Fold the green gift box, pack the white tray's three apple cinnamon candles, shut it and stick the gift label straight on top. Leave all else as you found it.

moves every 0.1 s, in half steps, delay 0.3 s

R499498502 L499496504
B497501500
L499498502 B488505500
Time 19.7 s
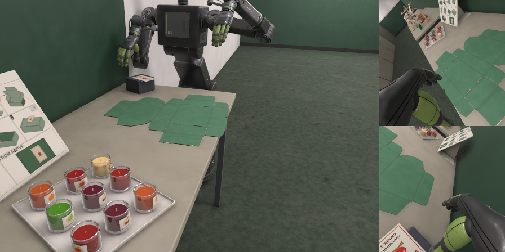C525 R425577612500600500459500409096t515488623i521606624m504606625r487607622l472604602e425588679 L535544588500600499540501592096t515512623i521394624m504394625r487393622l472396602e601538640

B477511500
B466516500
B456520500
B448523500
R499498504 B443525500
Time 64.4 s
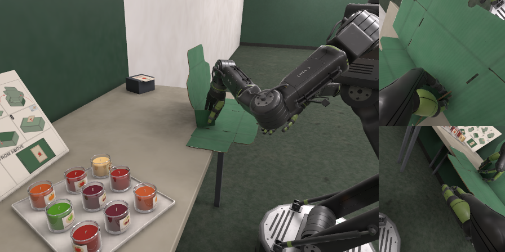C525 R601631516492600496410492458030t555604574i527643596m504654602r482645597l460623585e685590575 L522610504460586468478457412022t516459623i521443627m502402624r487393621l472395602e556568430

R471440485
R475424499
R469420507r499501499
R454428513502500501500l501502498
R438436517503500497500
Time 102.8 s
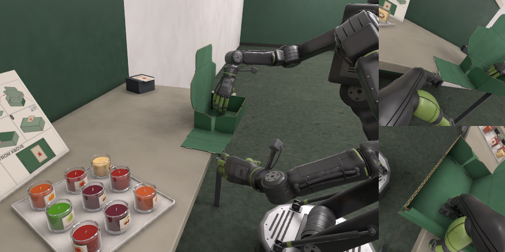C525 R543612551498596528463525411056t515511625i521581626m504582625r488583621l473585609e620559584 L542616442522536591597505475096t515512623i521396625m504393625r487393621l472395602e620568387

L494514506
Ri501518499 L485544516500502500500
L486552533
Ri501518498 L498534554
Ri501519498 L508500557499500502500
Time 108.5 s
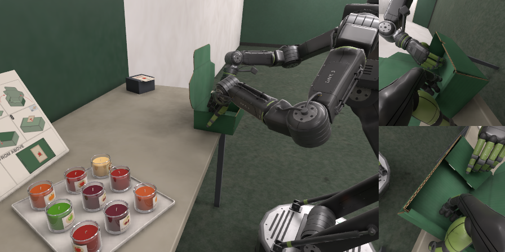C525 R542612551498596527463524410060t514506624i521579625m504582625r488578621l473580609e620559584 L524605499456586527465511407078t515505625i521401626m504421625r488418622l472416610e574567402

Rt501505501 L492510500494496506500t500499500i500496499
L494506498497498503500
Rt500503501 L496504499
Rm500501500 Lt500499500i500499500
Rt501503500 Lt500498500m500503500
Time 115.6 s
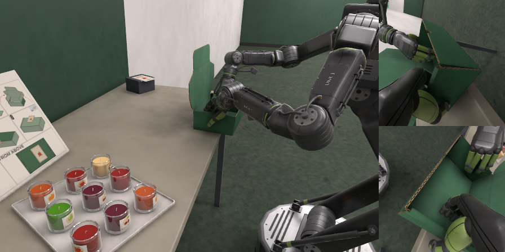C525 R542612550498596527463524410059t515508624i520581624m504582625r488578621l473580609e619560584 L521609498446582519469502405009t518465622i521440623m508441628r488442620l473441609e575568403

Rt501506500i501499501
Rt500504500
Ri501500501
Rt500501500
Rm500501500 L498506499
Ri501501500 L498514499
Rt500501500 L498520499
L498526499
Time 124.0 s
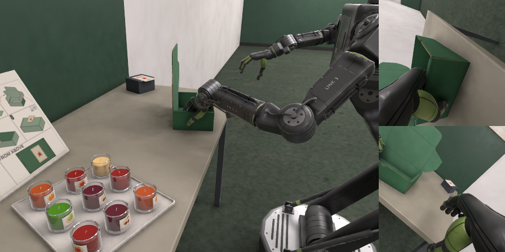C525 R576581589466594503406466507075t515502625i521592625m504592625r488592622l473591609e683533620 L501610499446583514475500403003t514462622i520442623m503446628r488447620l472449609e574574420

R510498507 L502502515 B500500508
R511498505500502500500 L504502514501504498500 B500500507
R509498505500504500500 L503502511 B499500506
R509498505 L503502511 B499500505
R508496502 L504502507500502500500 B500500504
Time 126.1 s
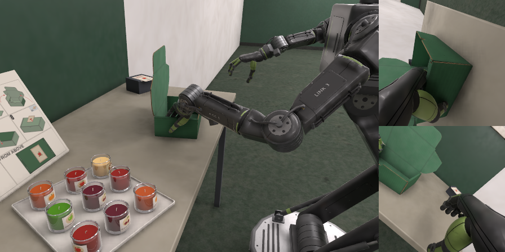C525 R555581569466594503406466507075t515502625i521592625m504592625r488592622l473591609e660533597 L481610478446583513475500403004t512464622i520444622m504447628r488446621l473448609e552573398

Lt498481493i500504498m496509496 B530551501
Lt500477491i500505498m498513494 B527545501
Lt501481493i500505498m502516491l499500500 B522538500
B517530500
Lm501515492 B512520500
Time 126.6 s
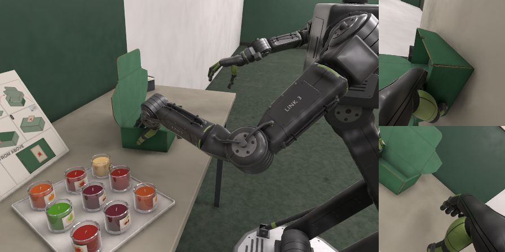C525 R532581547466594503406466507075t515502625i521592625m504592625r488592622l473591609e640533577 L459611456446583514475500403004t510465622i520444622m503447628r487447622l472448609e533573379

Lm499514493l501501500 B506509500
Lt500481493m498512494
Lt501480492m499513493
Lt502478491i499507497m503517490l500501500
Lt502481493i499505498m501515492
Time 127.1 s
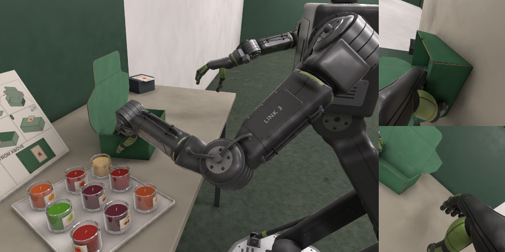C525 R520581535466594503406466507075t515502625i521592625m504592625r488592622l473591609e629533565 L447611444446583514475500403004t512465623i521444622m506447628r487447622l472448609e521573367

Li500505498
Lt503478491i500506497m504518490r501503499
Lt504474489i500508496m505520488l501501499
Lt505471487i500510496
Lt504471486m503519489
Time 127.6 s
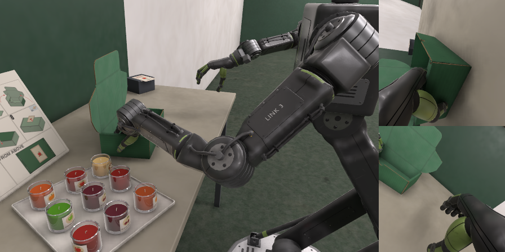C525 R521581536466594503406466507075t515502625i521592625m504592625r488592622l473591609e629533566 L447611445446583513475500403004t511465623i520444623m501448628r487448621l472449609e521573368

Lm502518490
L501498498500504500500r500503498
L501498496500512500500
L501498496500518500500t503477490i501509496m501516491r500502499l499500500
L501498496500520500500t502483493i501507497m501515492r500501500l501500500
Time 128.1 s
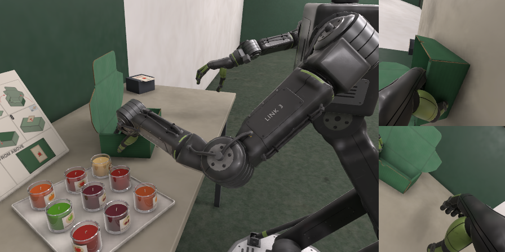C525 R521581536466594503406466507075t515502625i521592625m504592625r488592622l473591609e629533566 L447610445446583514475499403003t512463622i519443623m504447628r488448621l472449609e521573368

L501498496500518500500m500514493
L501500496500518500500t499483493m499512494r500502499l501500500
L499498496500512500500m500513493
Lt500480492i499510496m503516491
L501498498t499483494i499509497m503515492r501501500
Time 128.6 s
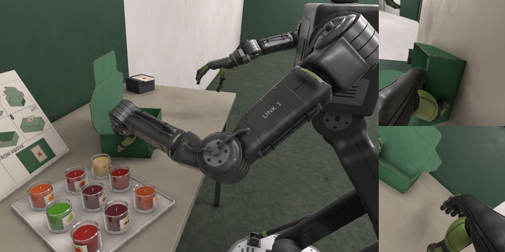C525 R521581536466594503406466507075t515502625i521592625m504592625r488592622l473591609e629533566 L447610445449583522460499408004t514463622i520441623m502448628r488449621l473449609e519571369

hold
Lt500482493i501507497
Li501507497m504515491
L503498497
L504496495
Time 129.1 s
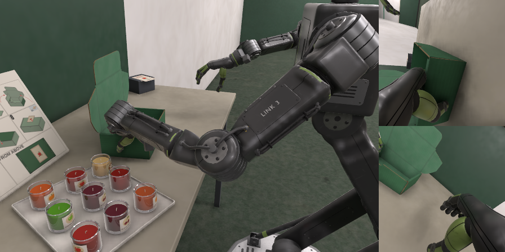C525 R521581536466594503406466507075t515502625i521592625m504592625r488592622l473591609e629533566 L447610445450583523457499410004t513464623i519442623m501449628r488450621l473449609e518571370

L504496493i500508497m500511494
hold
hold
Lt499482493m501512494r499500500
R501498498 Lt499484494i500507497m501511494
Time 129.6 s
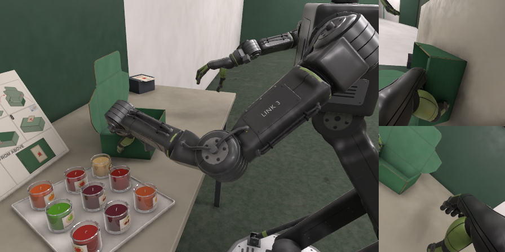C525 R521581536466594503406466507075t515502625i521592625m504592625r488592622l473591609e629533566 L448610445449583523457499410004t515464623i520442623m505448628r488450621l473449609e518571369

R485498502500498500500 L502498501t499493498i500503499m500505498r500501500
R469496512502496501500e439414528 L502496501t500501500i500499500m499499500r501500500l500499500
R459494517502494501500e415374524 L502496501t500503500i500497500m500497500r500497500l500497500
R448498513500492500500 L500496500t500504500i500496500m500495499r500496500l500495500
R417496519500488500500 L501496502t500515501i500484502m500477499r500480501l499480501
R391496523500482500500 Lt500527501i500472502m501471499r500468501l498473502
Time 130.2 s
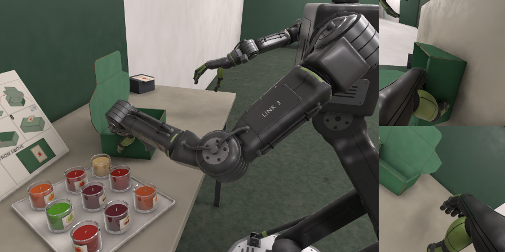C525 R517581538466594503406466505075t515502625i521592625m504592625r488592622l473591609e618517570 L448610445449583523457499410007t515465623i520440623m504446629r488449621l473449609e518571369

R379494526500480500500 L503496503t500529501i501469502m501473498r500472501l499468499
R388494525499482502500 L504488501t500518500i501482500r500478499l499478498
R410492521499486502500 L509466497i501497499m500490498l501488497
R439492515499492502500 L515444492i500502499
R470492508501496502500 L517434491m500497499l501499499
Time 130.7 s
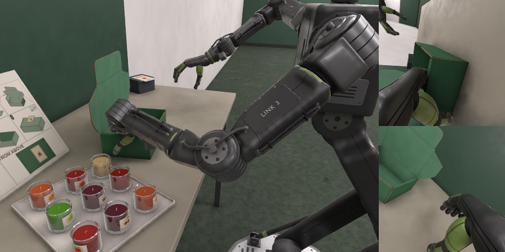C525 R490581543467594497406467491075t515502625i521592625m504592625r488592622l473591609e588503567 L448609446450583524457499410068t514494624i520408626m504415627r488416623l471414610e518571369

L517434491
L517440493
L514450490501498498500
L505470483502486492500
L495486474504472487500
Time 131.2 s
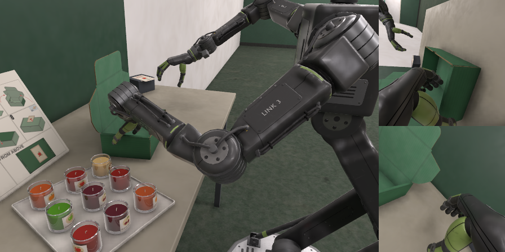C525 R479581546466594495407466485075t515502625i521592625m504592625r488592622l473591609e581504566 L451595445449583524457499410075t514498624i521408625m504408625r488408621l473410609e517567364

L494494465506460481500
L496494459505454476500
L497496453505452476500
L499496454505452476500
L502500452503450476500
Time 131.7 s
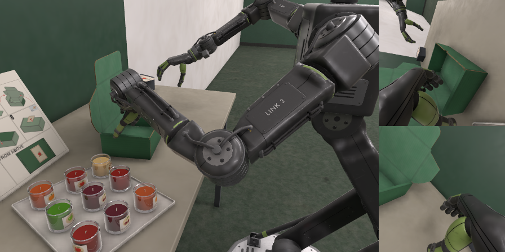C525 R479581546466594495407466485075t515502625i521592625m504592625r488592622l473591609e581504566 L452589438455588515479506402075t514498624i521408625m504408625r488408621l473410609e519567359

L502502452503450478500
L504504451504450478500
L506502454506448479500
L506502452506448481500
L508502452505448483500
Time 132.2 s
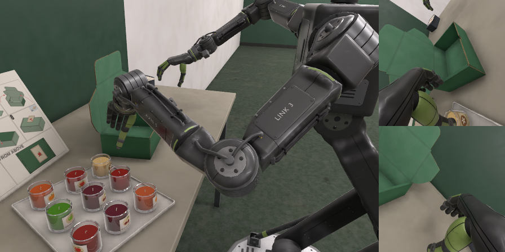C525 R479581546466594495407466485075t515502625i521592625m504592625r488592622l473591609e581504566 L452590425471596501526509404075t514498624i521408625m504408625r488408621l473410609e523568352

L510502455505448483500
L510502455507448483500
L509500457508450486500
L509500463507454490500
L509500471507462492500
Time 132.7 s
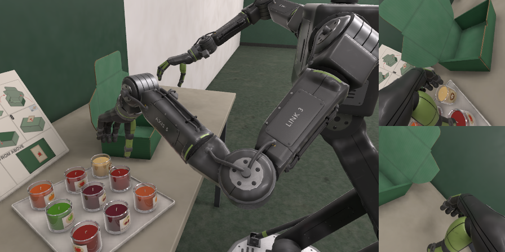C525 R479581546466594495407466485075t515502625i521592625m504592625r488592622l473591609e581504566 L454591413488599497569506428075t514498624i521408625m504408625r488408621l473410609e529570347

L506498479506472495500
hold
hold
hold
hold
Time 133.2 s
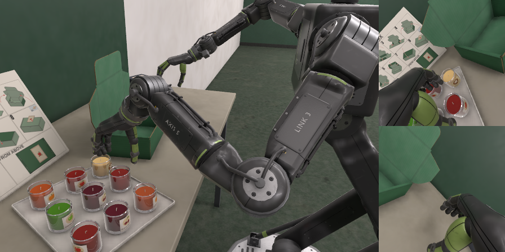C525 R479581546466594495407466485075t515502625i521592625m504592625r488592622l473591609e581504566 L456591405496600502590504456075t514498624i521408625m504408625r488408621l473410609e532572345

L502498499500500500500
R504496499 L502500501
hold
R502496499
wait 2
L504522501
L505546506
L505554506
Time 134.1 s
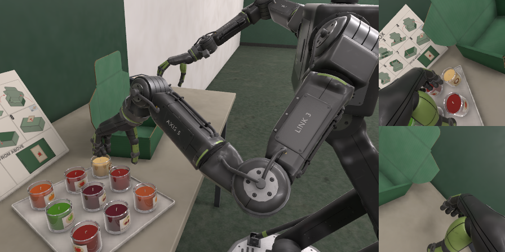C525 R479580546466594495407466485075t515502625i521592625m504592625r488592622l473591609e581504566 L456592405497600501590504456075t514498624i521408625m504408625r488408621l473410609e532572346

L504546501
L502542499
L502538499
L502524499
hold
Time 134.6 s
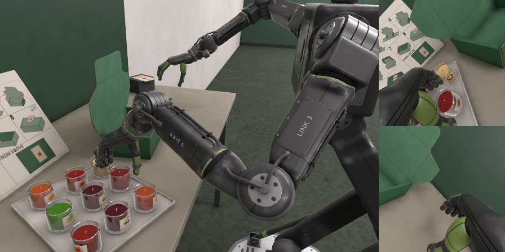C525 R479580546466594495407466485075t515502625i521592625m504592625r488592622l473591609e581504566 L457603406497600501590504456075t514498624i521408625m504408625r488408621l473410609e536576347

hold
hold
L500496500t501486500i500513500m500512500r500512500l499511500
hold
Lt500487500i500513500m500512500r500512500l500510500
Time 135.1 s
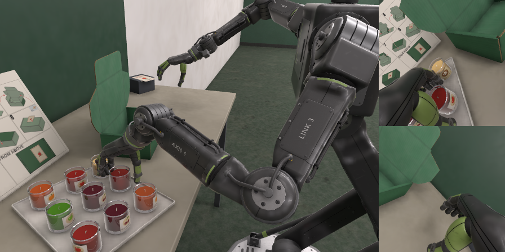C525 R479580546466594495407466485075t515502625i521592625m504592625r488592622l473591609e581504566 L457608406496600501590504456075t514498624i521408625m504408625r488408621l473410609e537576347

Lt500501500i501500500m499500500r500505500l500500499
Lt500498500i501500500m500499500l500499500
Lt501490499i500503500m500501500
Lt501482498i499510499m500506499r500503500l500502500
L502494499l500503500
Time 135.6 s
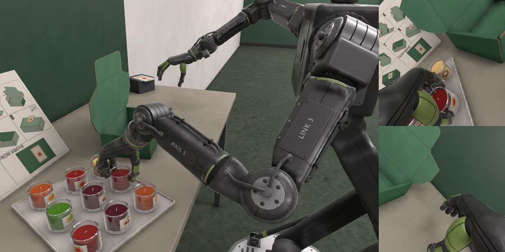C525 R479580546466594495407466485075t515502625i521592625m504592625r488592622l473591609e581504566 L457607406497600501590504456053t515487624i521420625m504418625r488422622l473421609e537576347

L502476499t500484498i500511499m500508499r500504500l500504500
L501452498t500484497m500508499r500502500
L501434498r500502500
L501428498
L501436498
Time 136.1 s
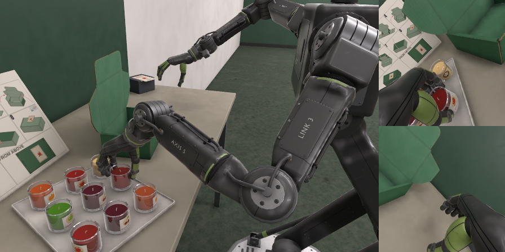C525 R479580546466594495407466485075t515502625i521592625m504592625r488592622l473591609e581504566 L457603406497600501590504456048t516484624i521423625m504419625r488424622l473424609e536575346

L501448498
L502470501
L502488499
hold
hold
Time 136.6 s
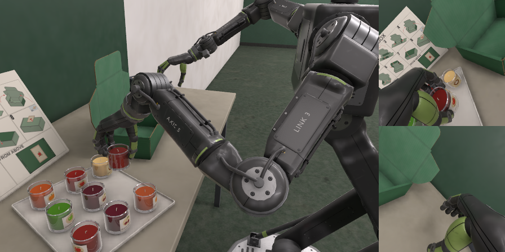C525 R479580546466594495407466485075t515502625i521592625m504592625r488592622l473591609e581504566 L457589406496600501590504456048t516484624i521423625m504419625r487424622l473425609e531571346

L500474521499500502500
L499452546500498506500
L496450582500496513500
L495464611501496517500
L497474627501494517500
L499478627502494515500t499483497r500502499
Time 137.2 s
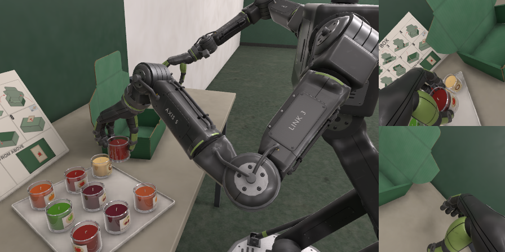C525 R479580545466594495407466485075t515502625i521592625m504592625r488592622l473591609e581504566 L456584411495600502590506457048t516484624i521423625m504419625r487424622l473425609e528571349

L505484629503494511500
L510494626502492507500
L516502626503492503500e484490602
L519510625502494499500e482476593
L517516622503494497500e489474597
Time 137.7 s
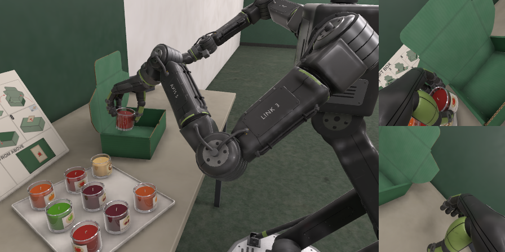C525 R479581546466594495407466485075t515502625i521592625m504592625r488592622l473591609e581504566 L455578447481598502591518463048t515484624i521423625m504419625r487424621l473425609e518573381

L516518620503492497500e502476605
L509522614501492496500e500466596
L501528599501496496500e491452577
L495546559500498492500e485456542
L489560522502498488500e485470514
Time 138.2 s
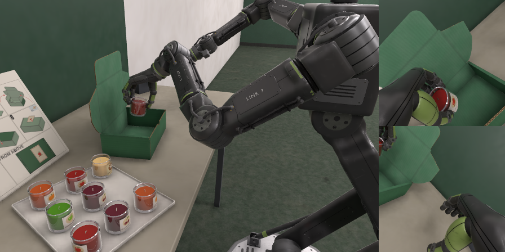C525 R479580546466594495407466485075t515502625i521592625m504592625r488592622l473591609e581504566 L459582481483599502594516469048t515484624i522423625m503420625r487424621l473425609e516565408

L487570500500498485500e489480501
L489566495500500485500e491480503
L495552494499500489500e493482504
L499536498e493486502
L501528498e497494503
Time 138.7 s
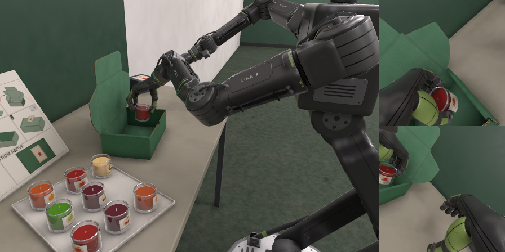C525 R479580546466594495407466485075t515502625i521592625m504592625r488592622l473591609e581503566 L457598493493600501596507471048t515484624i522423625m503419625r487424621l473425609e513557413

L501522496e499498502
L501512496
hold
hold
hold
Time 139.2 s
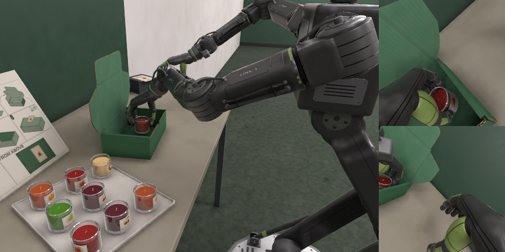C525 R479580546466594495407466485075t515502625i521592625m504592625r488592622l473591609e581504566 L457607493496600500596504471048t515484624i522423625m503419625r487424621l473425609e512556413

hold
L503496497
hold
hold
L501496496
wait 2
Lt499487498i499507499m501505499r500501500
L502494499t500496500i500502500m500502500e495488503
Lt500501500i500499500m500499500r500499500l500499500e493484502
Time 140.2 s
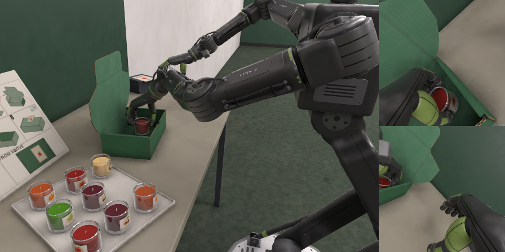C525 R479580546466594495407466485075t515502625i521592625m504592625r488592622l473591609e581504566 L457607492496600501596504471048t515484624i522423625m503419625r487424621l473425609e512556413

L501490496t500503500i500497500m500497500r500497500l500496500
L501480496t500504500i500495500m500495500r500494500l500494500e488478498
L501464496t500514500i500485500m500487500r500485500l500483498e484470497
L506446495t500512500i500488500m500492500e487474496
L509436492501500498500t500507500
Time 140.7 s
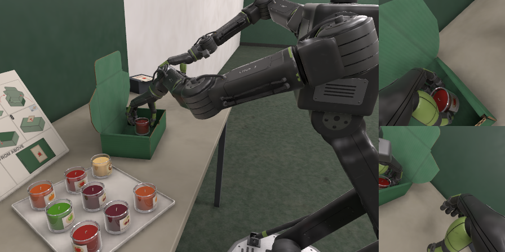C525 R479581546466594495407466485075t515502625i521592625m504592625r488592622l473591609e581504566 L457605493496600501596504471054t515487625i522420626m504416625r487421621l473421609e510553412

L509446465499498498500
L507466429497496495500
L507476395498496491500
L506474376497496489500
L503478365497494489500e489494386
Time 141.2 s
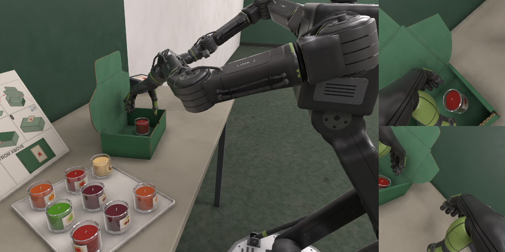C525 R480581546466594495407466485075t515502625i521592625m504592625r488592622l473591609e581504566 L458593485498600500596502473075t515498625i522408626m504408626r487408621l473406607e505548404

L498482363497494489500
L489490365499496489500
L482496367499500489500
L472502366500502492500
L462506371502506494500e527484406
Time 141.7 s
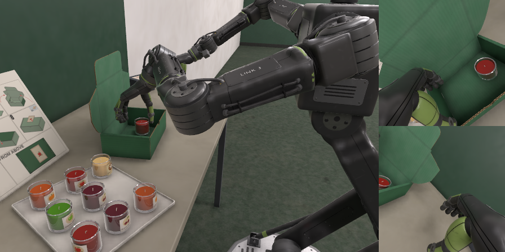C525 R479580546466594495407466485075t515502625i521592625m504592625r488592622l473591609e581504566 L458588451507600499597493477075t515498625i522408626m504408626r487408621l473406607e504548373

L447510377502510499500
L432512385503514503500
L420512398503520509500
L416508412504522516500
L426504434503520518500
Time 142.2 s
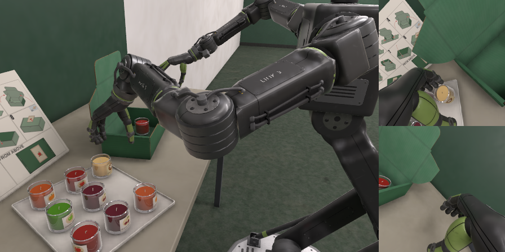C525 R479580546466594495407466485075t515502625i521592625m504592625r488592622l473591609e581504566 L446590418510600500595491470075t515498625i522408626m504408626r487408621l473406607e511545349

L444500456503516518500
L470498481501510511500
L492498493
hold
hold
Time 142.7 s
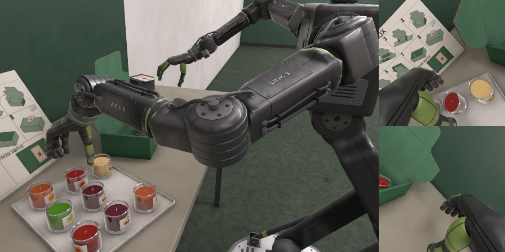C525 R479580546466594495407466485075t515502625i521592625m504592625r488592622l473591609e581504566 L428592402497600501589503455075t515498625i522408626m504408626r487408621l473406607e513545346

L502498501
hold
L503512503
L505534506
L505550506
L503548503
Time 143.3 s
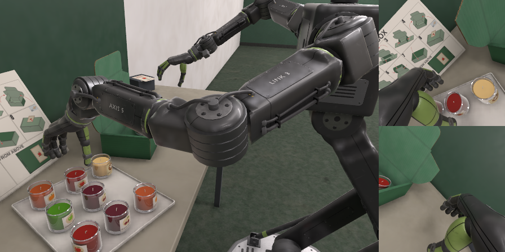C525 R479580546466594495407466485075t515502625i521592625m504592625r488592622l473591609e581504566 L428592402497600501589503455075t515498625i522408626m504408626r487408621l473406607e513545346

L502544501e502512509
L502542501
L502532499
hold
hold
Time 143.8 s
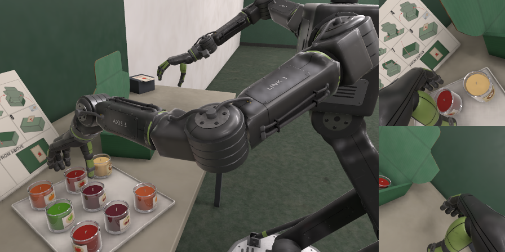C525 R479580546466594495407466485075t515502625i521592625m504592625r488592622l473591609e581504566 L428604403497600501589503455075t515498625i522408626m504408626r487408621l473406607e513549349

hold
Lt500490500i499511500m500512500r500512500l500518502
hold
Lt500490500i500511500m500512500r500512500l500514501
Lt500491500i500511500m500498500r500505500l500504500
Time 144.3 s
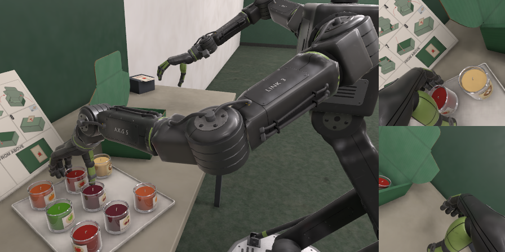C525 R479580546466594495407466485075t515502625i521592625m504592625r488592622l473591609e581504566 L428607403497600501589503455070t515496625i521411626m504411626r487411622l473411609e513550349

Lt500491500i500505500r500505500
Lt500504500r500505500
Lt501497499i500504499m501506499
L500494500t501490498i500508499m501509499
L502474501t501483498i500509499m500509499
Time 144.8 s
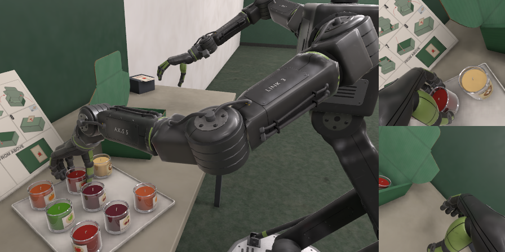C525 R479580546466594495407466485075t515502625i521592625m504592625r488592622l473591609e581504566 L428607403497600501589503455053t515487625i521422626m504415626r487425622l473425609e513550349

L502450499m500505499
L501432498t501482497i499511498m500507499r500503500l500503500
L502428499i499512498
L502436501t500482497r501503499
L501450498m500507499r501503499
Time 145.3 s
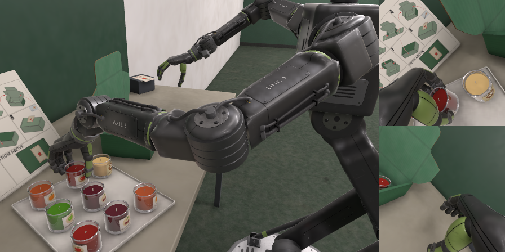C525 R479580546466594495407466485075t515502625i521592625m504592625r488592622l473591609e581504566 L428599403497600501589503455048t515486624i521424626m504421625r487427622l473426609e513547347

L500470500
L502488501
hold
hold
hold
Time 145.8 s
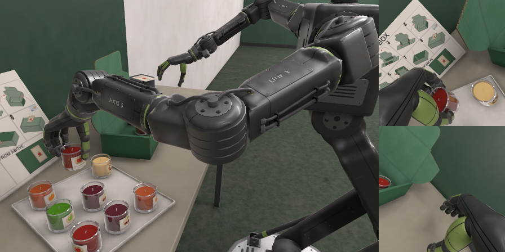C525 R479580546466594495407466485075t515502625i521592625m504592625r488592622l473591609e581504566 L428589403497600501589503455048t516486624i521425626m504422626r487428621l473428609e512544346

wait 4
L520474510496494499500
L545452524491488495500
L575452544484480491500
L596468563481476488500e480486525
L595476585483478493500t499482497i500511498r500502500e471492546
L585480599488482498500e468500565
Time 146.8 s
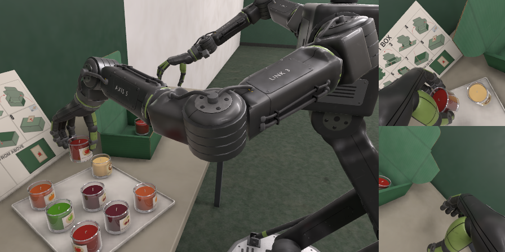C525 R479580545466594495407466485075t515502625i521592625m504592625r488592622l473591609e581504566 L437582408501600495593497462048t515486624i521425626m504422626r487428621l473428609e511541346

L566484612494490505500e467506582
L549488621500496508500e468506591
L533494625505502512500
L520498627508506515500
L510506626511506518500
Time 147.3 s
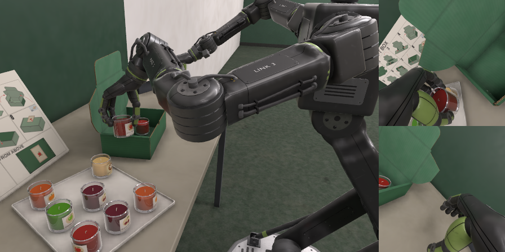C525 R479580546466594495407466485075t515502625i521592625m504592625r488592622l473591609e581504566 L457578435502599487597495476048t515486624i521425625m504422626r487428622l473428609e504541363

L503514622515506519500
L494528611516506515500
L490542593514504508500e510520572
L489556557509502498500
L489564522505500491500
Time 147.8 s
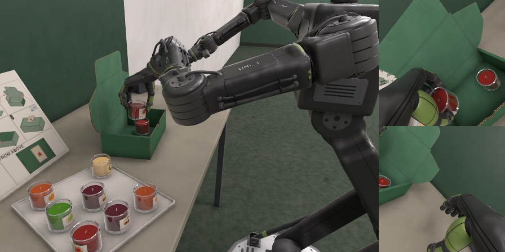C525 R479581546466594495407466485075t515502625i521592625m504592625r488592622l473591609e581504566 L458581469487599498595512472048t515486624i521425625m504422626r487428622l473428609e502547388

L489572501502500488500
L490568497500500487500
L495554496499500489500
L499536498
L501528498501500498500
